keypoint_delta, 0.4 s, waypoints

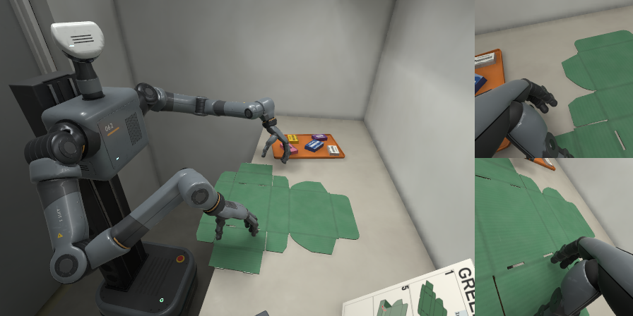R -26 587 515, -1 100 -7, 93 3 37, 84, tips 17 -2 125, 28 97 126, 6 100 125, -17 98 121. L 147 560 896, -30 88 -38, -95 -31 3, 78, tips 17 1 124, 28 -94 125, 6 -94 125, -17 -93 121. Base. Camera 1483, -1 53 85, 100 3 0

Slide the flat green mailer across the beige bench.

R440498570585504471498489527t500509500i499495500m500494500r500497500 L545504531531423397487449425t500493501i500504501m500503500r500502500
